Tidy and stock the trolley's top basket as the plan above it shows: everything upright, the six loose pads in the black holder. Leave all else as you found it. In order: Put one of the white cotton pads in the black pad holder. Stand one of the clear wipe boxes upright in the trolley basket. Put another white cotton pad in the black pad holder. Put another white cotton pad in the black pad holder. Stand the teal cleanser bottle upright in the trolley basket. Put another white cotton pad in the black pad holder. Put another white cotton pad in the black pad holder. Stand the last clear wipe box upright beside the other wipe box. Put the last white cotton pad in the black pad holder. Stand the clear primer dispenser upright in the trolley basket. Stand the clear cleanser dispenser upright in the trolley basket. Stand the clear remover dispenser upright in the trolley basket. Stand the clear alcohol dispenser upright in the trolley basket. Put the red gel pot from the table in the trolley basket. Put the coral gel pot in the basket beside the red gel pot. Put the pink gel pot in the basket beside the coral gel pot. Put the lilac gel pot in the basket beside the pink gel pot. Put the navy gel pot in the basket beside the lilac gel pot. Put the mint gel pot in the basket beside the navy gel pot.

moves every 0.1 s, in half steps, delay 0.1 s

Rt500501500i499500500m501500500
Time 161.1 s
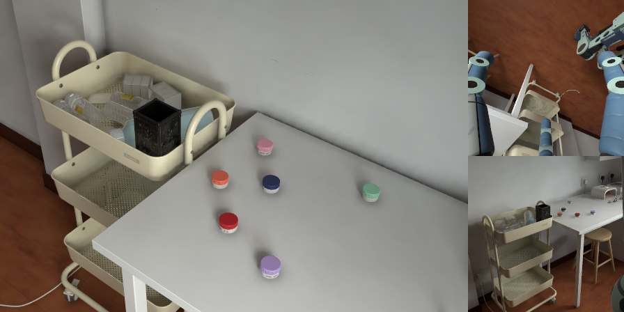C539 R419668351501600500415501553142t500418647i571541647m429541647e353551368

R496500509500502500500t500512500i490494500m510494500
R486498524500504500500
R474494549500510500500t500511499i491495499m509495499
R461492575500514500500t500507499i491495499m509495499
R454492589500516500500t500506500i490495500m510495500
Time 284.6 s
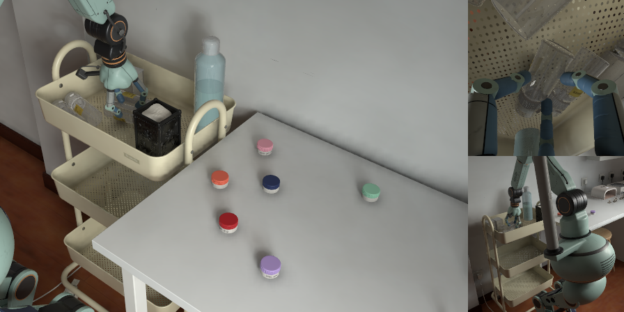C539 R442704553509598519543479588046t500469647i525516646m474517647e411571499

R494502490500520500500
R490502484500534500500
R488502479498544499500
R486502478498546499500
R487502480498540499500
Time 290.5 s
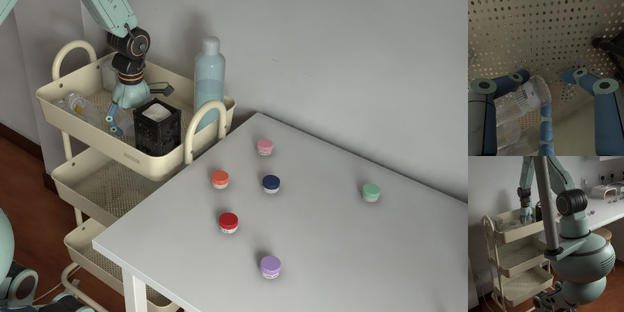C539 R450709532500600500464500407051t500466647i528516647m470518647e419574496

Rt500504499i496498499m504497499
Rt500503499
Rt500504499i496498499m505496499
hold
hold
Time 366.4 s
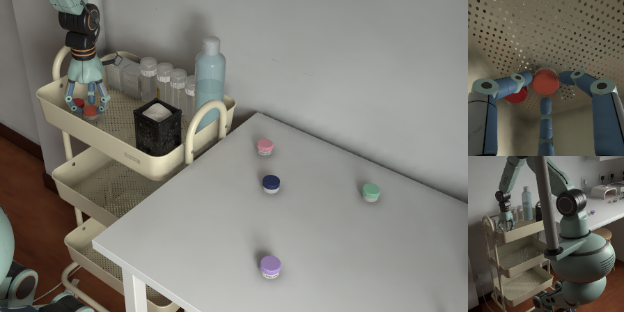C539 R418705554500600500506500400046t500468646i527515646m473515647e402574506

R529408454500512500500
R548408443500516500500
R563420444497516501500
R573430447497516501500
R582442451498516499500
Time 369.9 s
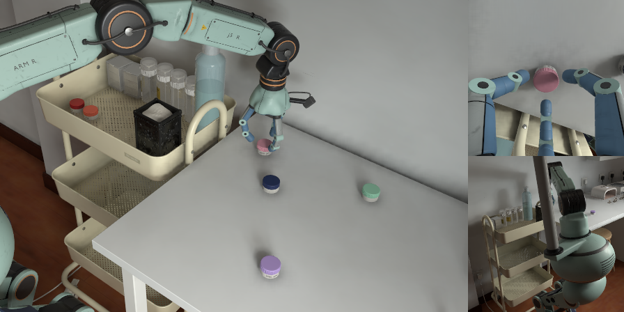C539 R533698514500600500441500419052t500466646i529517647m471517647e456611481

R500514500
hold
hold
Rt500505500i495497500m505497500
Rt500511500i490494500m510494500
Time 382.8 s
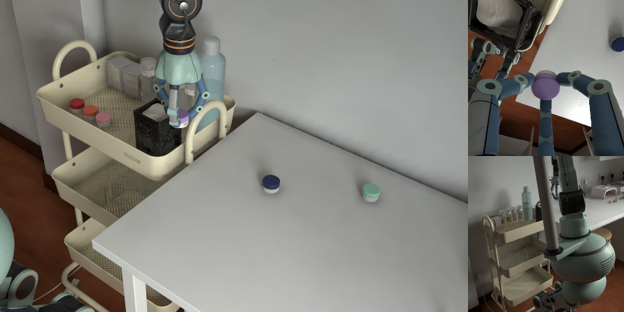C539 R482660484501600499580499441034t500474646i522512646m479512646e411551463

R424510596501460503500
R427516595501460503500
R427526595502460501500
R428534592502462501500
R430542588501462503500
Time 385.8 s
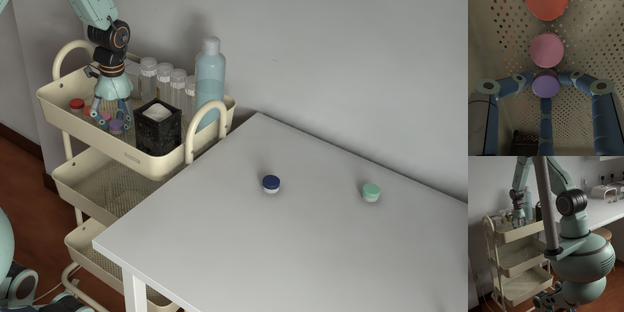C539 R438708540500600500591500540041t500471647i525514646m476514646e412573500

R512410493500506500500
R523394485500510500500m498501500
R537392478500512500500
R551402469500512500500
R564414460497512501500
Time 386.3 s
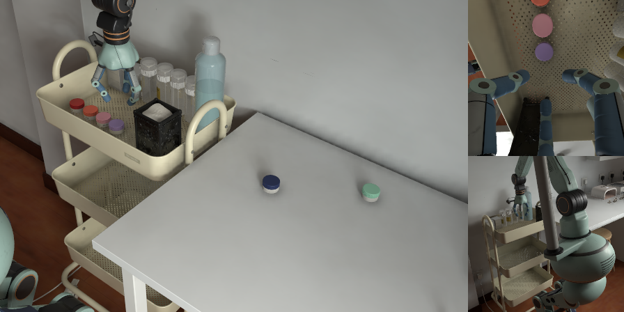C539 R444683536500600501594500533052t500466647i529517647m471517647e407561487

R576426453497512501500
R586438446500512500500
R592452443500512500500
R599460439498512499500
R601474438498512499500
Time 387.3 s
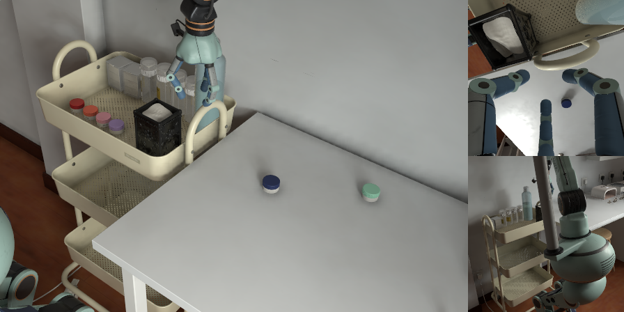C539 R494662504500600500599500511052t500466647i529517647m471517647e422560472

R601524438498512499500
R596532440499510497500
R593544441499512497500
R590556444501512498500
R579572452501512498500
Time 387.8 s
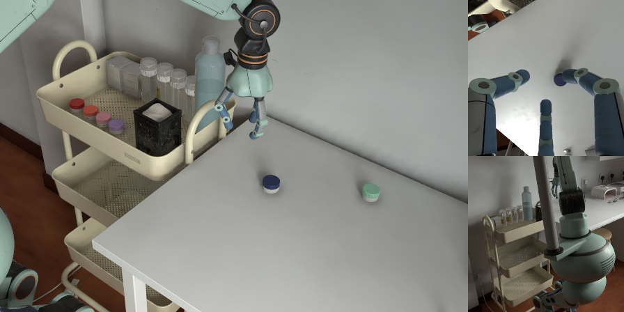C539 R521671487499600500600501499052t500466647i529517647m471517647e441574468

R564582460499512497500
R544574475499510497500
R523554489501506498500
R508528497
hold
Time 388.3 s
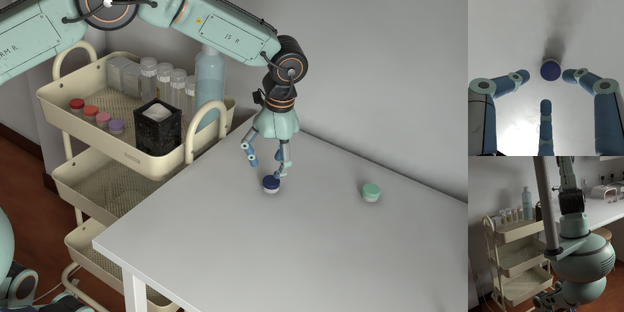C539 R533688479500600500600500491052t500466647i529517647m471517647e455591464

hold
hold
R502508501
R505518503
R507532504
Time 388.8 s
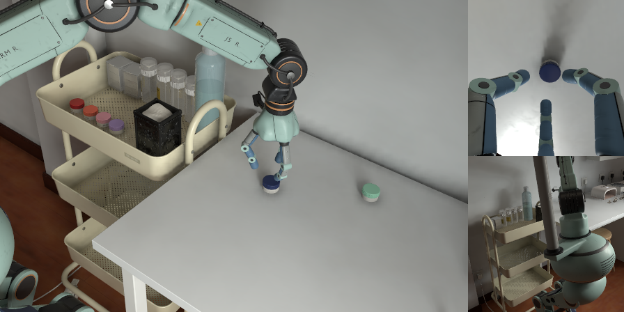C539 R534690479500600500600500491052t500466647i529517647m471517647e455592464

R506540505
R503542504
R502536501
R500526500
R500514500
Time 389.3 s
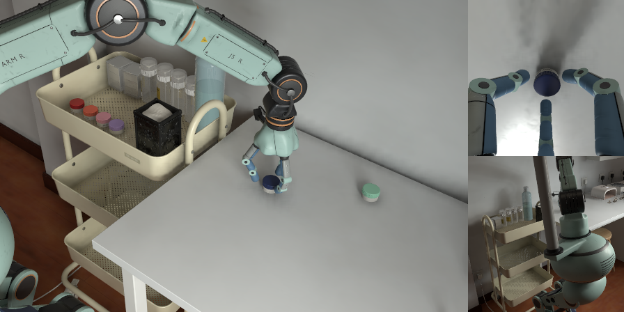C539 R535700480500600500600500491052t500466647i529517647m471517647e458598465

hold
hold
Rt500506500i494497500m506497500
Rt500503499i497499499m502499499
Rt500505499i493496498m507496498
Rt500505500i495497500m504497500
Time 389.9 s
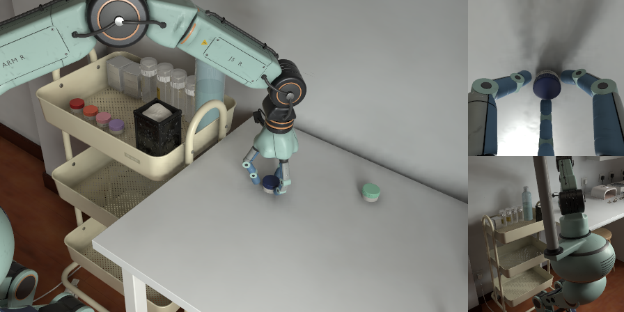C539 R535701480500600500600500491045t500470647i526515647m474515647e458599465

Rt500504501m503498501
Rt500503501i497498501m503499501
Rt500505500i501501500m498501500
Rt500503499i496498498m504498498
R500502500t500506497i491495496m508495496
Ri490493496m510494496
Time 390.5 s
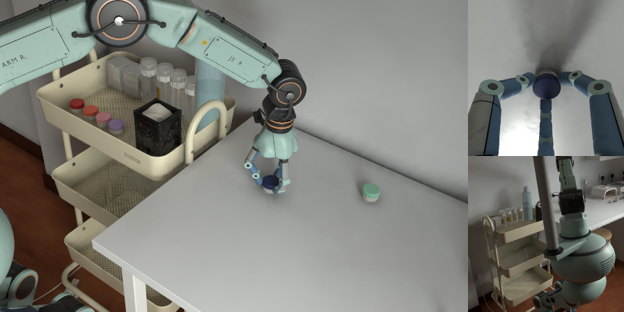C539 R535700480500600500600500491036t500476647i523514647m476514647e458599465

Ri491494497m509496497
hold
Ri491496497
Rm508497498
hold
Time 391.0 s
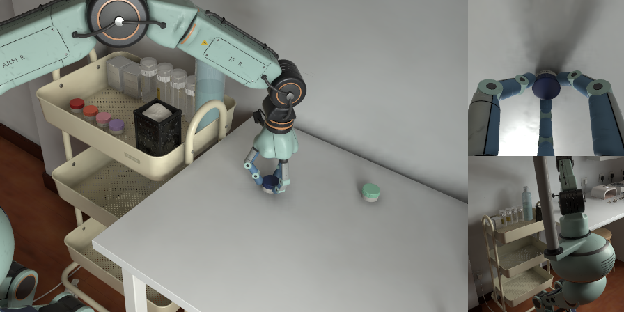C539 R535701480500600500600500491034t500475646i522512647m478512646e458599465

R500498500
R500490500
R500478500
R497454501
R494432504500496500500
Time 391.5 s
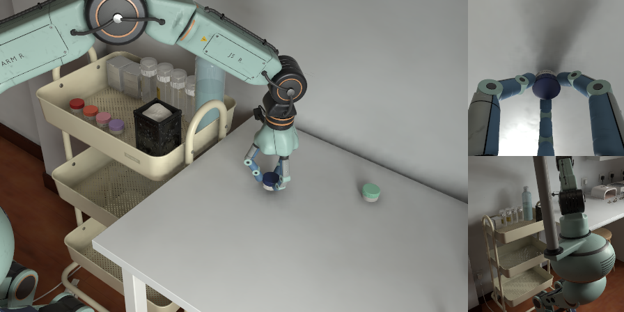C539 R535697480500600500600500491034t500476646i522513647m478512646e458598465

R484414510499490502500
R472400517499486502500
R453398528500484500500
R437406538500484500500
R424418547500484500500
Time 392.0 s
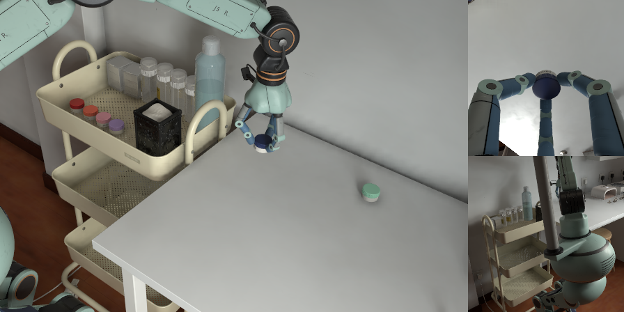C539 R527673485500600500600500502034t500476646i522513647m478512646e448582466

R414430554499484502500
R406446556499484502500
R399458560499484502500
R396472563499484502500
R396484563501482503500
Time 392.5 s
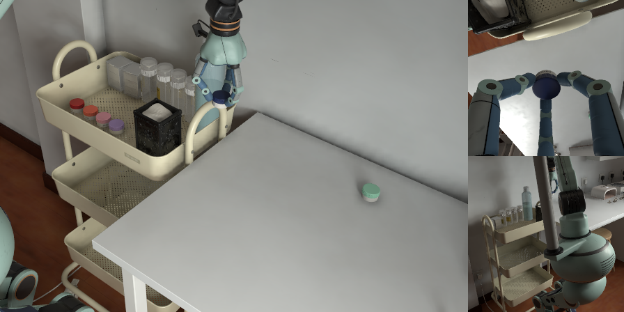C539 R502657500501600500599499517034t500476646i522513647m478512646e428564470

R397496561501482503500
R397508561500484500500
R399524562500484500500
R401536561501484503500
R408552555501484503500
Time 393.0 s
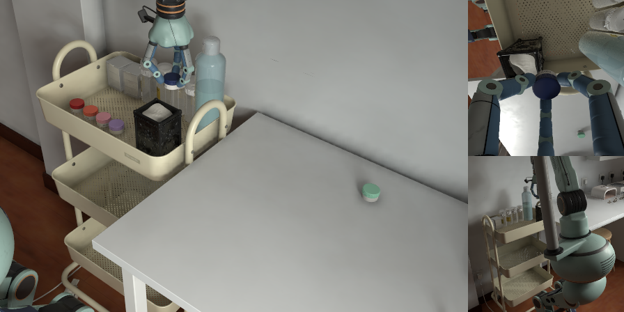C539 R474659517501600500594499533034t500476646i522513647m478512646e412555473

R413568551502484501500
R423582545502484501500
R434594539502482501500
R449606531501482503500
R462614524500484500500
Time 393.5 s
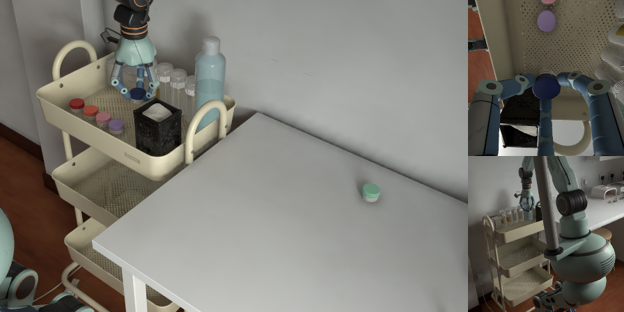C539 R453681530500600500588500547034t500476646i522513647m478512646e409558481

R477610515500486500500
R485604508502486501500
R494582504502490501500m509497497
R498554499
R500530500
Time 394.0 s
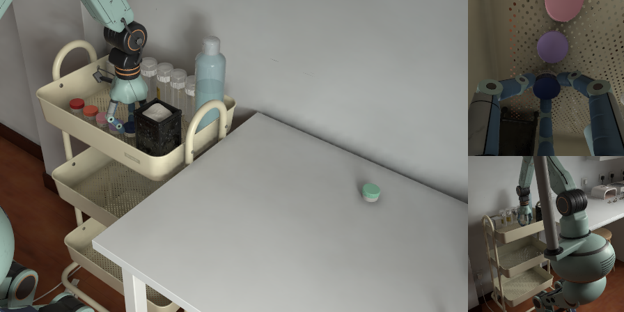C539 R448707533500600500582500557034t500476646i522513647m478513646e417571495

R500516500t500503499i493497497m507498497
R500506500t500501500i497499499m502499499
Rt500499500i501501500m499501500
Rt500497500i503502500m497502500
hold
hold
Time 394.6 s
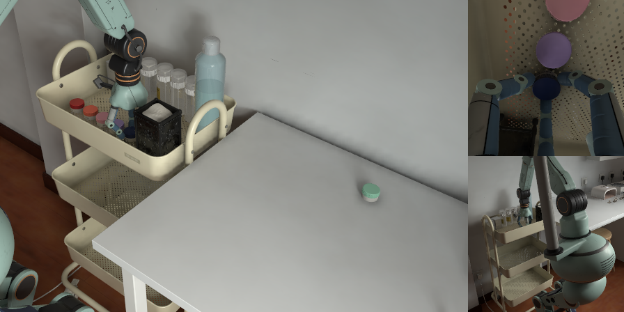C539 R448710533500600500582500557038t500474646i523513646m477513646e418574497

hold
Rt500499500
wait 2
R500486500
R501466498t500495500i504502500m496502500
R504440497
R505416498
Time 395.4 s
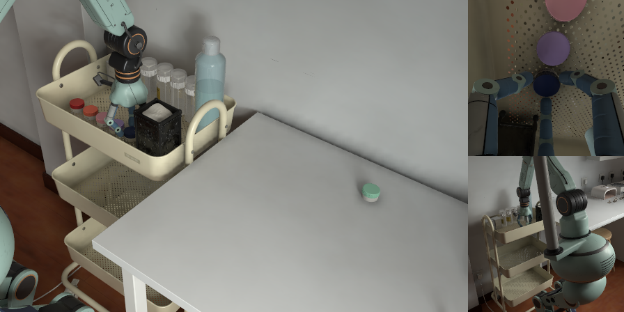C539 R448707533500600500582500557043t500471646i526515646m474515646e417572495

R509400495i502501500
R514394489
R522394482
R532400476
R544410468
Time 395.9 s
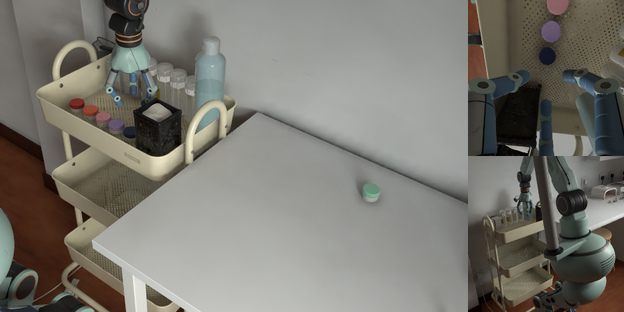C539 R452681530500600501582500557051t500467646i529517646m471517646e409559483

R556420458
R567442450
R571462446
R562480455
R545494466
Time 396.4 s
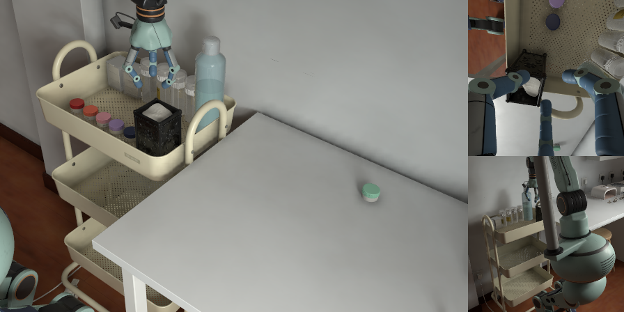C539 R467662518500600501582500557051t500467646i529517646m471517646e408554473

R521500484
hold
R500500500
hold
hold
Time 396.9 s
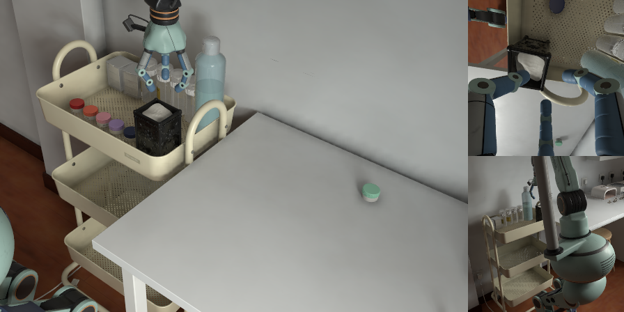C539 R473661514500600500582500557051t500467646i529517646m471517646e411554472

B497497500
B491492500
B484486500
B478480500
B473475500
B469471500
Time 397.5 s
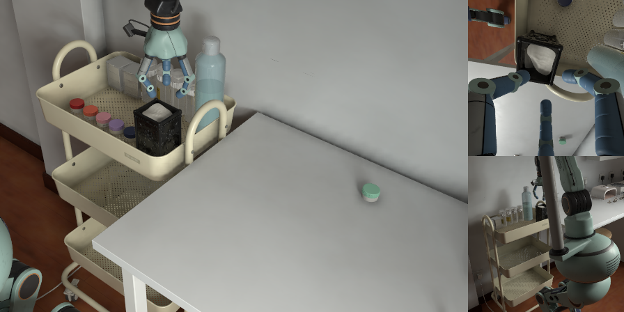C539 R474661506500600500582500557051t500467646i529517646m471517646e412554464

B466468500
B463465500
B462465499
B461465499
B461465500
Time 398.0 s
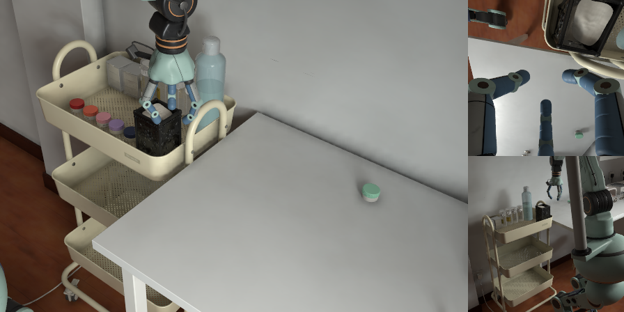C539 R480661480500600500582500557051t500467646i529517646m471517646e418554439

B464467500
B467469500
B472473500
B476478500
B481483500
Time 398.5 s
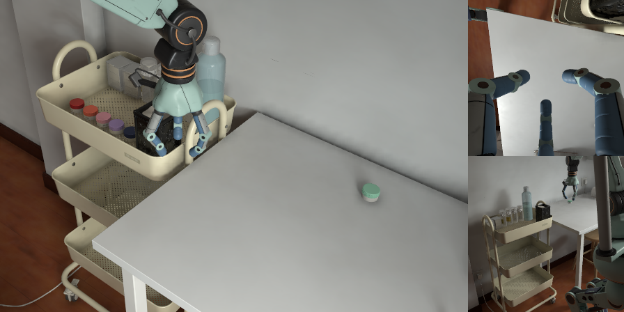C539 R485661455500600500582500557051t500467646i529517646m471517646e423554414

B487488500
B493494500
B498497500
B501494500
B501488500
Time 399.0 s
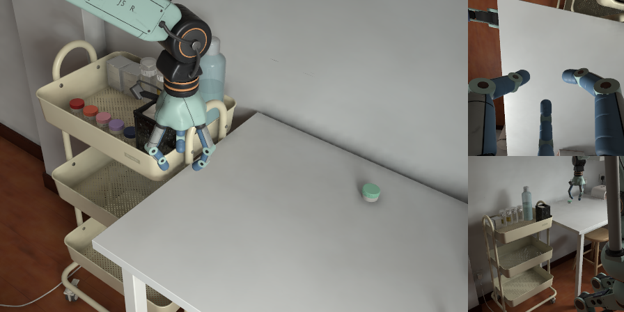C539 R487661447500600500582500557051t500467646i529517646m471517646e424554406

B500482500
B499477500
B500472500
B500469500
B500467500
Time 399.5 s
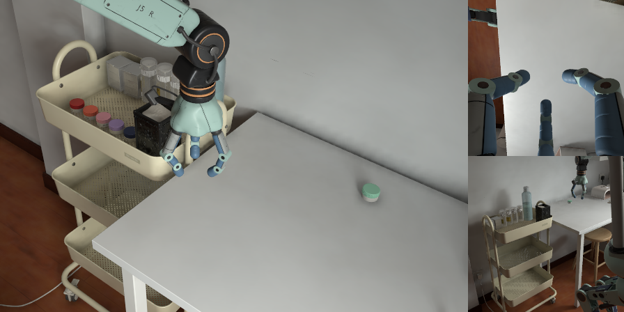C539 R495661442500600500582500557051t500467646i529517646m471517646e433554401

B500464500
B500464500
B500465500
B500467500
B500469500
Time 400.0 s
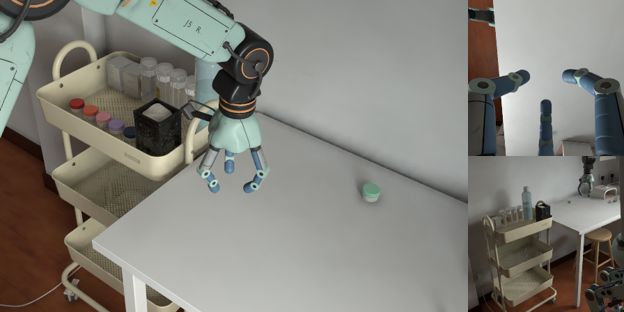C539 R512661432500600500582500557051t500467646i529517646m471517646e449554391

B500473500
B501477500
B501482500
B500488500
B500494500
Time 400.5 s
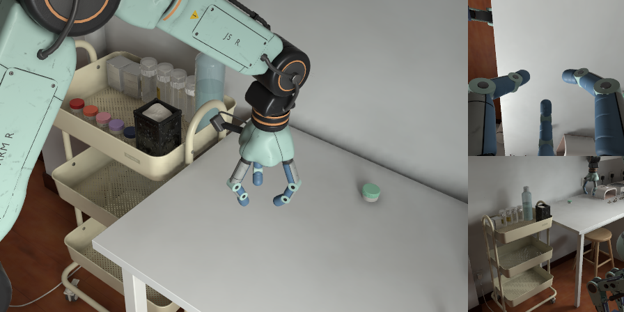C539 R524661425500600500582500557051t500467646i529517646m471517646e461554384

hold
hold
hold
hold
R502502501t500498500i501501500m498501500
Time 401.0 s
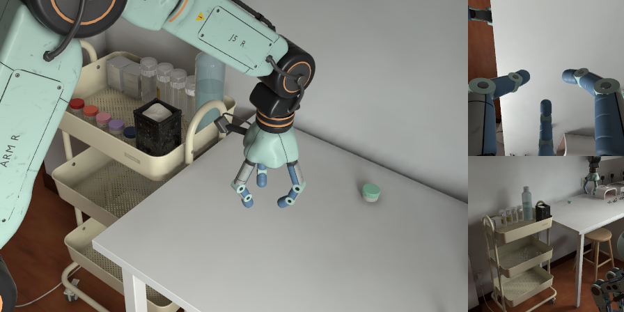C539 R525661425500600500582500557051t500467646i529517646m471517646e463554383

R512506512500496496500t500497500i502502500m497502500
R528514525501492489500
R548524543502488483500
R565534558500484478500i501500500
R576540568500480473500
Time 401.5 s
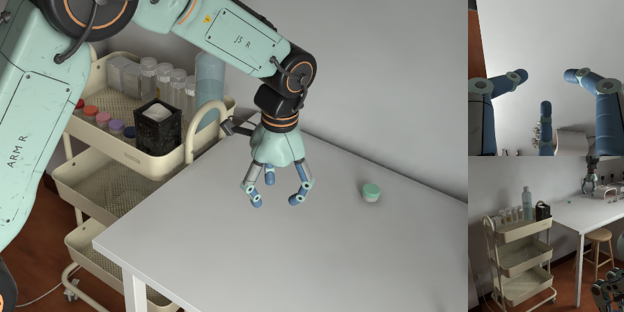C539 R531664430507600501579494561057t500464646i531518646m468518646e466557386

R578540572499478470500
R578540572500478469500
R578540572497480470500
R577540571497480470500
R578542572495480469500
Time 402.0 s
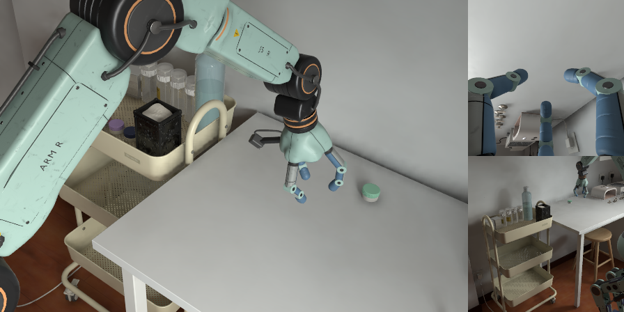C539 R553674448531595502563478575057t500464646i532518646m468518646e476571399

R578542574495480469500
R580540573495480469500
R578540572493482470500
R572538566492484471500
R556528550494488477500
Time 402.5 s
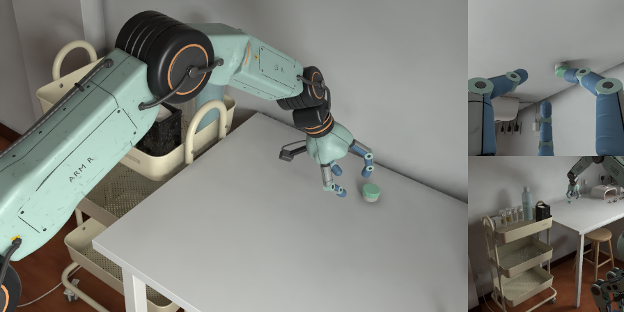C539 R574685468554584504541469586057t500464646i532518646m468518646e485593411

R539518535497492483500
R520508519500494491500
hold
R501498498501500498500
hold
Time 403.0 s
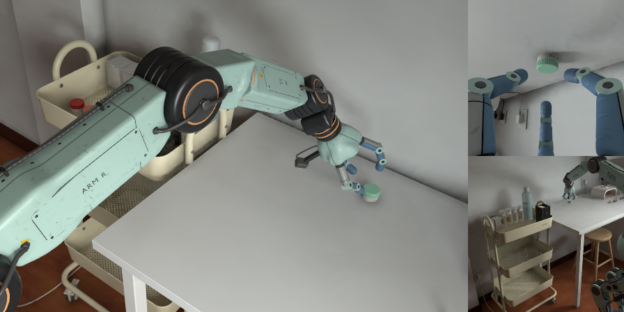C539 R584689476563577505531468589057t500464646i532518646m468518646e488606416

R500500500
hold
hold
R505504503
R513512504
R522524504
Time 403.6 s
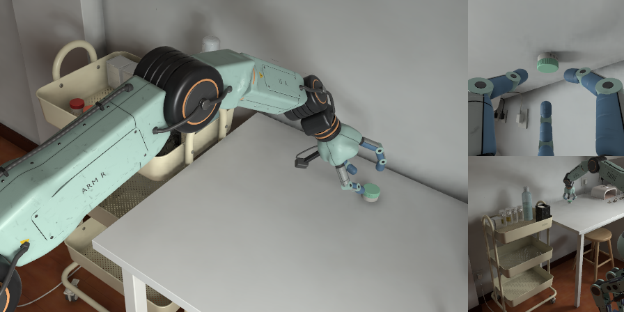C539 R584690476564577505531468589057t500464646i532518646m468518646e488606416

R529532505
R531532504
R528530502
R517520502
R508510502
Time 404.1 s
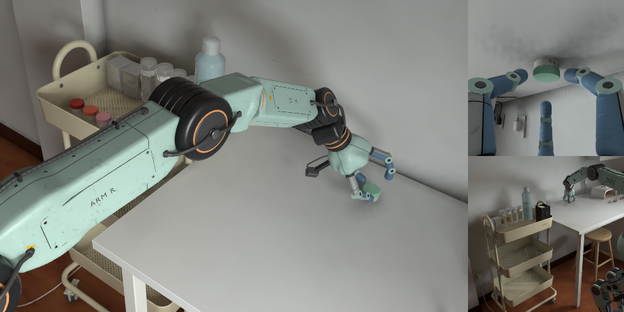C539 R591697477564577505532468589057t500464646i532518646m468518646e492620417

R504504500
hold
R500500500
Rt500505500i495497500m504497500
Rt500511500i490494500m510494500
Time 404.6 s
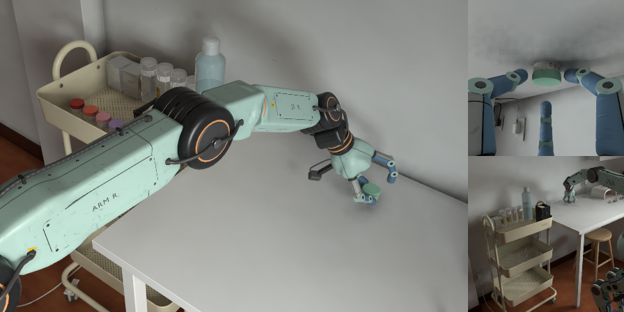C539 R592699477564577505532468589057t500464646i532518646m468518646e493622416

Rt500511500
Rt500501500i497498499m503499500
Rt500502498i494496497m504498498
Rt500504498i493494497m504498498
Rt500508498i492494497m506496498
